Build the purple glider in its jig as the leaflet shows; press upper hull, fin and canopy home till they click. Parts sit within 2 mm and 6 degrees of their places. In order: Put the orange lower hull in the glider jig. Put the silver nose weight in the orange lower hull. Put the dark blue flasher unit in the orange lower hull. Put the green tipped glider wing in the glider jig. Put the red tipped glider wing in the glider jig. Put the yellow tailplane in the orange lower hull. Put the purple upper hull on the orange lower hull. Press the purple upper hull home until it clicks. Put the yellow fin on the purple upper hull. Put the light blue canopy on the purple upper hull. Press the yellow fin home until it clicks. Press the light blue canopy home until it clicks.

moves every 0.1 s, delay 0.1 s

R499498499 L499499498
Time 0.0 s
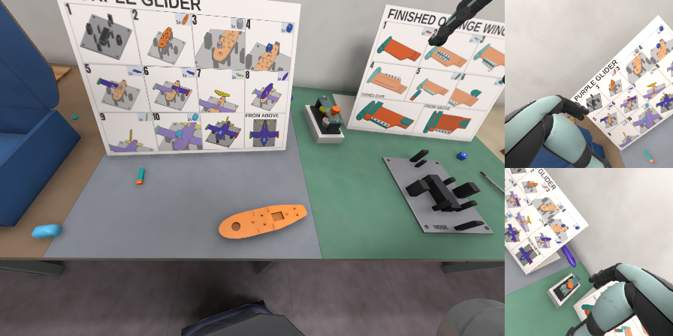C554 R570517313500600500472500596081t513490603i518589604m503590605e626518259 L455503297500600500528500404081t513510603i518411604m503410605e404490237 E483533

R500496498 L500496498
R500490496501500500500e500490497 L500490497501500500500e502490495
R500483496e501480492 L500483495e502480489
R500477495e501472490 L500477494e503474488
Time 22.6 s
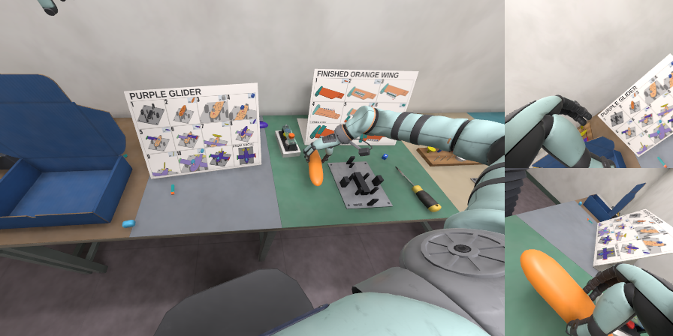C552 R560622359497600498401497512039t512510605i518562605m503561605e615550300 L439514327500600500534500406063t513499604i518423605m503423605e402493250 E481546

R493484495487504510500
R492489495487504511500
R492490495487505511500
R492489494487505511500
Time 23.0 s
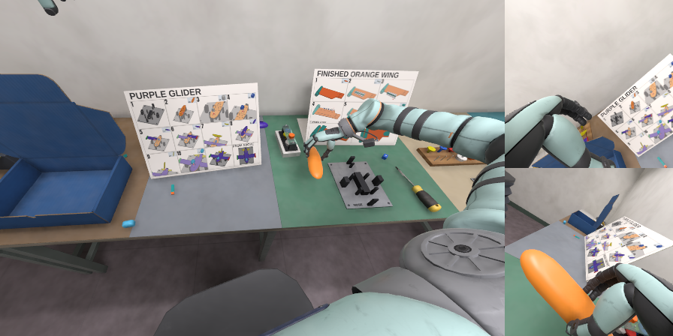C552 R557616356481596479403485520039t512510605i518562605m503561605e615551301 L440514327500600500534500406063t513499604i518423605m503423605e402493250 E481546

R492489494487505511500
R492490494487505511500
R492490494487504511500
R492490494487504512500
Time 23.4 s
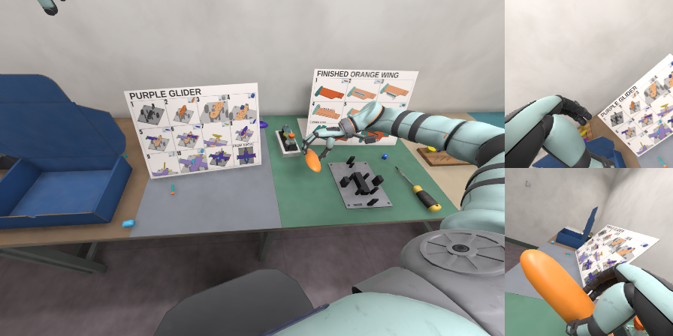C552 R553611354463585463409474531039t512510605i518562605m503561605e614554301 L439514327500600500534500406063t513499604i518423605m503423605e402493250 E481546

R492490494487505512500
R492490494487505511500
R492490494487505511500
R492490493487504511500
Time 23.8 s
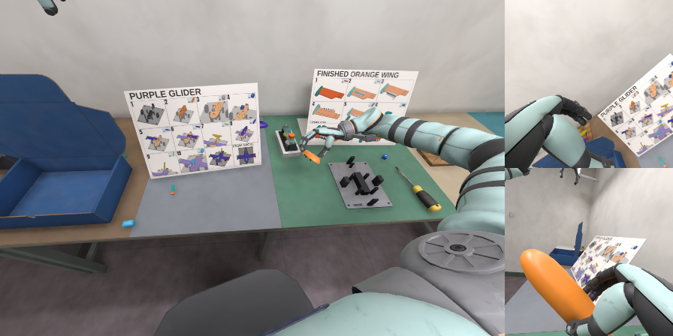C552 R549607351447569450416467544039t512510605i518562605m503561605e613557301 L439514327500600500534500406063t513499604i518423605m503423605e402493250 E481546

R492490493486504511500
R492491494487505511500
R491491493487505511500
R491490493487505511500
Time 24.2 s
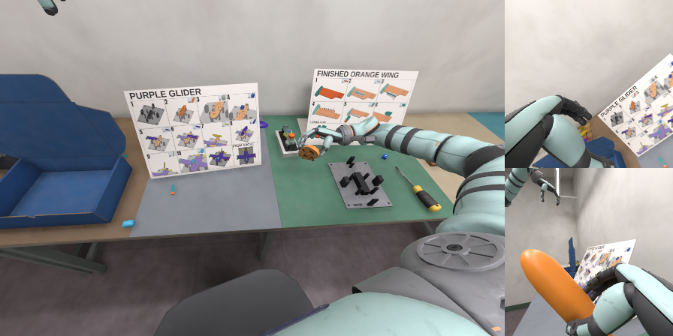C552 R545602349433547443426464556039t512510605i518562605m503561605e614561301 L439514327500600500534500406063t513499604i518423605m503423605e402493250 E481546

R491490493487504511500
R492491493487504511500
R491491492487505511500 L500499498
R491490492487505511500 L509504499500500498500
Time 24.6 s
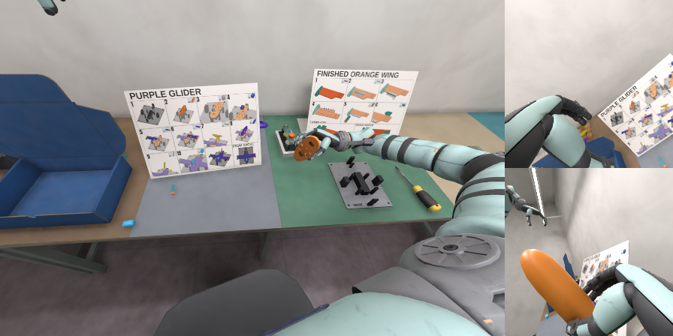C552 R541598346424523440436465568039t512510605i518562605m503561605e615564299 L440514327500600500534500406063t513499604i518423605m503423605e402493250 E481546

R491491492487505511500 L520511500500500495500
R491491493487505511500 L531517502500501492500
R491490493487504511500 L539521502500501490500
R491491492487504511500 L543523502500500489500
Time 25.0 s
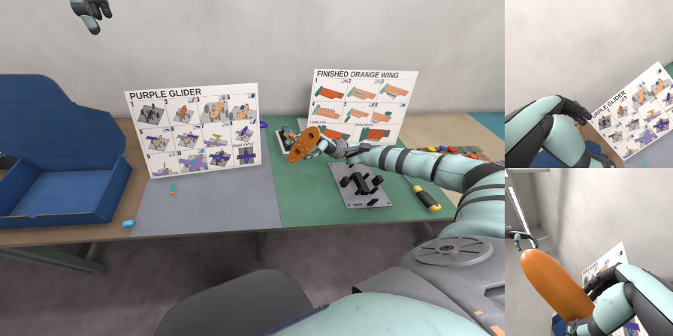C552 R538594344417498444447471579039t512510605i518562605m503561605e616566296 L451520329509600500533497406063t513499604i518423605m503423605e404494253 E481546

R491491492486505511500 L543523503500500489500
R491490492487505511500 L544523502500501488500
R491490491487505511500 L544524502500501488500
R490491491487505511500 L543524502500501488500
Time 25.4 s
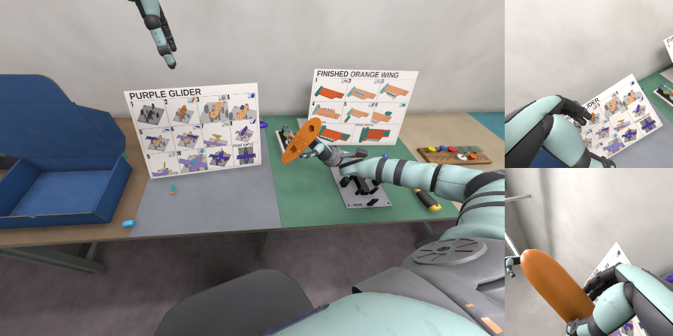C552 R534589341416474453457480588039t512510605i518562605m503561605e617569293 L471531330525597499532491406063t513499604i518423605m503423605e408496260 E481546

R490491492487505511500 L543524502500500489500
R490490492487504511500 L543524503500500489500
R490490491487504511500 L544524503500501488500
R490490491487505511500 L543524503500501488500
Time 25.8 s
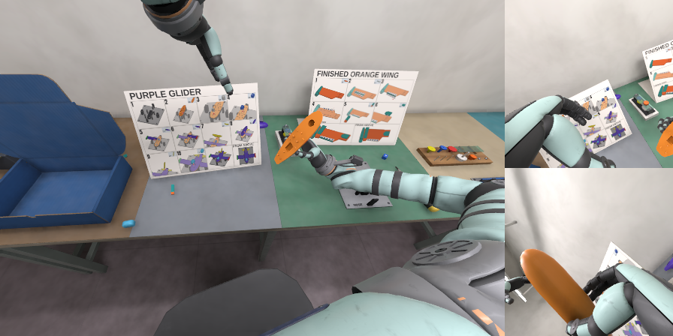C552 R530585338419451466465493594039t512510605i518562605m503561605e618573289 L491542333541591498529485406063t513499604i518423605m504423605e415501269 E481546

R490490491487505511500 L543524502500500489500
R490490491487504511500 L542523502501500489500
R490490491487504511500 L540522503501501489500
R490490491488505511500 L532517502501501491500
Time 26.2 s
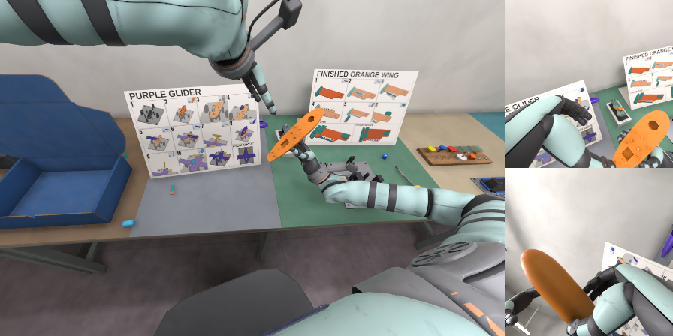C552 R526581335427433484472507596039t512510605i518562605m503561605e618578286 L511553334555583498526481405063t513499604i518423605m504423605e424508277 E481546

R490490492488505510500 L523512501500500494500
R491491493490503508500 L512506500
R493493494493502506500 L503501499501500498500
hold
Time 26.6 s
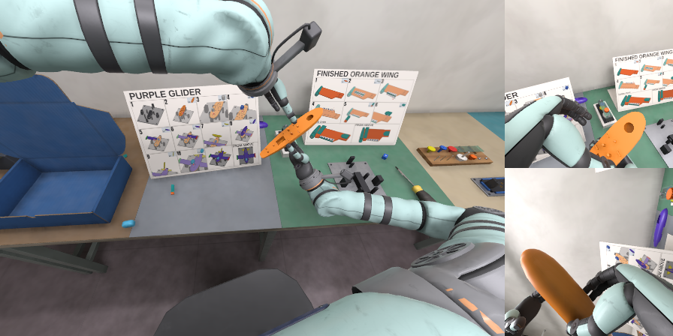C552 R522577333437422500476520595039t512510605i518562605m503561605e617585282 L520558335561579498524479405063t513499604i518423605m504423605e431513282 E481546

hold
R500498499500500500500
hold
hold
hold
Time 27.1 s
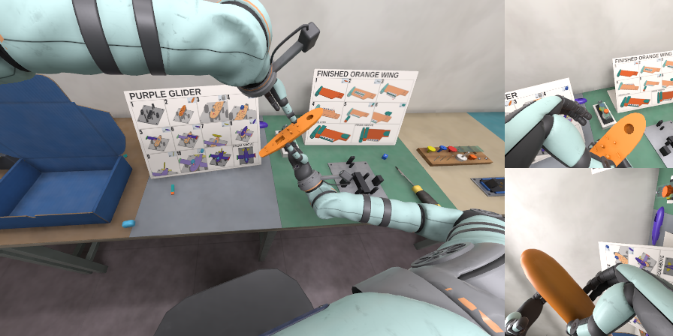C552 R522577333438421502476521595039t512510605i518562605m503561605e616587281 L520558335562579498524479405063t513499604i518423605m504423605e430514282 E481546

hold
L499498498
R498499498 L498497497
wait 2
L500500498
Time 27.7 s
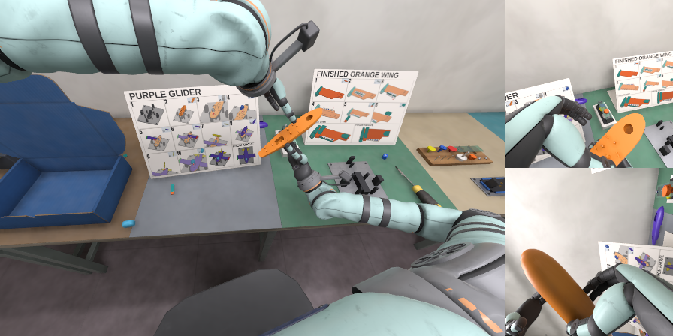C552 R522577333438422502476521595039t512510605i518562605m503561605e616587281 L519557335562579498524479405063t513499604i518423605m504423605e430513282 E481546

L506507499499499501500
L511514499499499502500
L513516498499499502500
R500498499 L513515498
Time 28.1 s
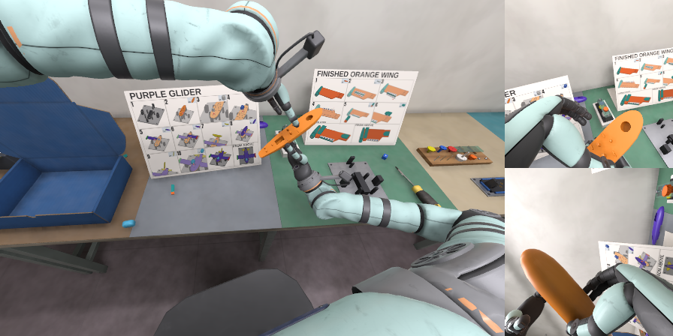C552 R522577333438422502476521595039t512510605i518562605m503561605e616587281 L522561335560580498525479405063t513499604i518423605m504423605e433514283 E481546

L511513498
L508510498
L504505498
L501501498
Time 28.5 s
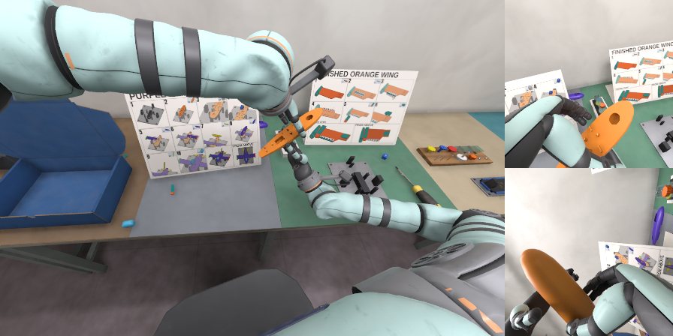C552 R522577333438421502476521595039t512510605i518562605m503561605e616587281 L527568335560580497525478406063t513499604i518423605m504423605e438517285 E481546

hold
hold
Lt500496500i500503500m500503500
L500499498t500494500i500505500m500505500
hold
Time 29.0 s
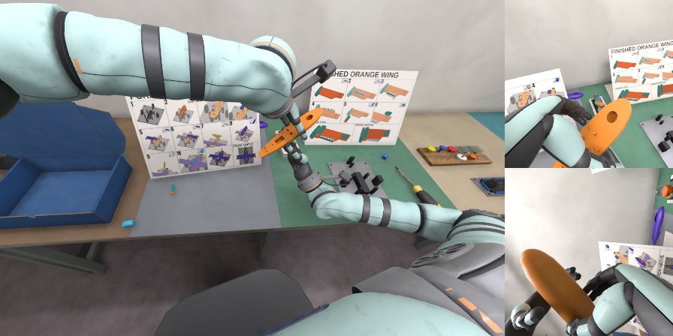C552 R522577333438421502476521595039t512510605i518562605m503561605e616587281 L527568335560580498525478406063t513498604i518423605m504423605e439517285 E481546

Lt500495500i500505500m500505500
Lt500495500i500505500m500505500
Lt500495500i500505500m500505500
Lt500495500i500505500m500505500
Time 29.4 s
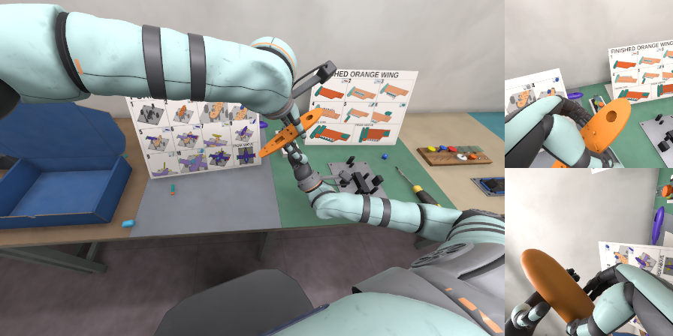C552 R522577333438422502476521595039t512510605i518562605m503561605e616587281 L528568335560580498525478406050t513492604i518429605m504429605e439517285 E481546

Lt500496500i500505500m500505500
Rt503522496i499487497m501493498 Lt500501500i500499500m500499500
Lt500491499i500506499m500503499
Lt501480496i500512498m500506498
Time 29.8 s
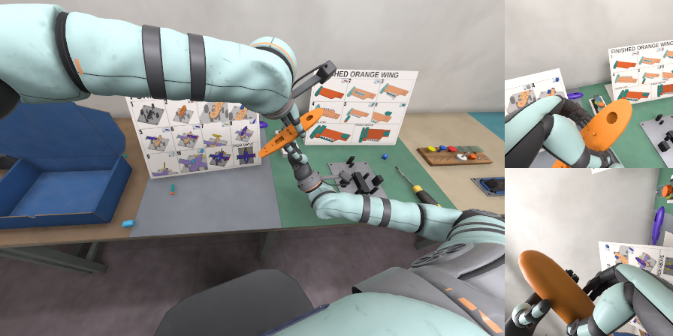C552 R522577333438422502476521595039t511510605i518561605m503561605e616587281 L528568335560580498525478406044t513489604i518433605m504432606e439518285 E481546

Lt502472494i500518497m500510498
Lt502474494m500510498
Lt502474493i499519496m500512497
Lm500512498
Lt502474493
